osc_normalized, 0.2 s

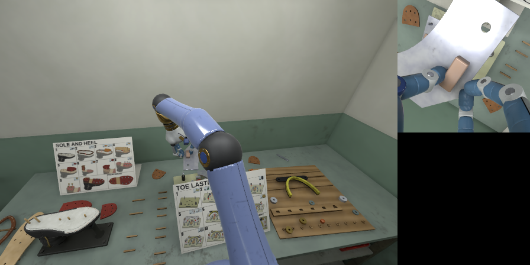R 578 113 326, -3 -26 -97, 7 96 -26, 17, tips 0 -30 145, 2 8 142, -7 8 141. Base. Camera 28 137 807, 82 -14 -56, -16 -99 0

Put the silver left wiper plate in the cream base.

[0.080, 0.070, -0.231, -0.012, -0.001, 0.035, 0.75, 0.000, 0.000, 0.000, 0.000, 0.000, 0.000, 0.000, 0.000, 0.000, 0.000, 0.000, 0.000]
